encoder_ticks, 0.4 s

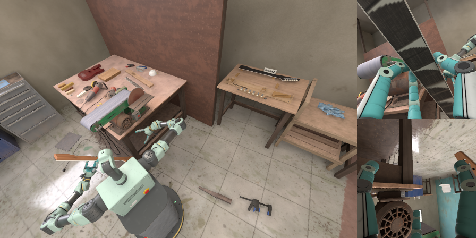R joints 89 85 -112 110 -74 28 75, 474 -369 791, 54 51 -67, -31 86 41, 142, tips 0 -82 147, 71 41 147, -72 41 147. L joints 57 53 -88 111 -118 -60 -46, 440 76 986, 18 -81 57, -98 -13 12, 36, tips 0 43 149, 9 -15 148, -10 -15 148. Torso joints 244. Base. Camera -515 -75 2022, 52 -42 -75, -71 -69 -11
3059,3014,773,3298,1205,2370,2905,142,0,-82,147,71,41,147,-72,41,147,2701,2646,1047,3315,702,1364,1521,36,0,43,149,9,-15,148,-10,-15,148,244,0,0,2048

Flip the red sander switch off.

3098,3003,814,3151,1222,2508,3020,142,0,-82,147,71,42,146,-72,42,147,2700,2646,1048,3316,705,1365,1519,22,0,-3,129,-2,15,134,1,15,134,244,0,0,2048
